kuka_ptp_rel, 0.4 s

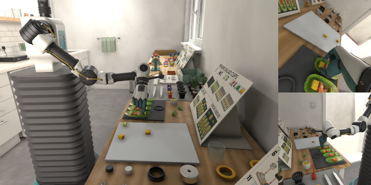R joints 41 -10 53 -44 -102 101, 553 -247 38, 0 1 -100, -18 -98 -1, 16, tips 15 25 124, 15 66 125, 7 44 63, -10 43 56, -22 42 51. Torso joints 347. Base. Camera 532 -1114 434, 0 95 -32, 100 -1 -2

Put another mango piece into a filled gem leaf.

PTP_REL {A1 -10.62, A2 5.67, A3 23.20, A4 2.82, A5 3.58, A6 -25.23}
GRIP(14.7)
SET_thumb({thumb_x 0.1, thumb_y 3.8, thumb_z -0.1})
SET_index({index_x 0.7, index_y -0.9, index_z -1.1})
SET_middle({middle_x 0.0, middle_y -1.0, middle_z 4.1})
SET_ring({ring_x 0.5, ring_y -0.5, ring_z 3.4})
SET_little({little_x -0.4, little_y -1.0, little_z 2.1})
